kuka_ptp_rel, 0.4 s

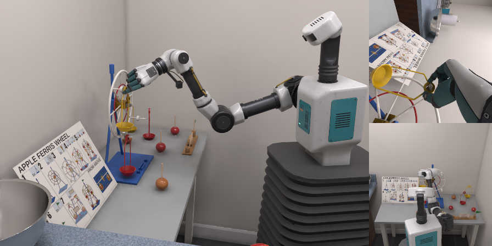R joints 69 4 87 25 -87 -78, 729 -221 391, 78 -27 -56, 34 94 3, 13, tips 15 27 124, 15 64 125, 6 45 62, -10 43 56, -22 42 51. Torso joints 258. Base. Camera 740 1114 738, -17 -93 -34, -99 16 4

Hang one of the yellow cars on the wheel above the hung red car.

PTP_REL {A1 -0.07, A2 0.06, A3 -0.50, A4 0.07, A5 0.52, A6 -0.24}
GRIP(0.0)
